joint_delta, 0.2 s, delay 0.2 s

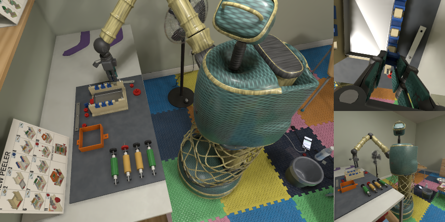R joints 156 39 5 117 -53 -50 32, 623 -400 152, 0 0 -100, -9 -100 0, 23. Torso joints 553. Base. Camera 434 568 1012, -9 -58 -81, -98 20 -4

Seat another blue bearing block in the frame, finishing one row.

R491512497515472512452489 B500500500
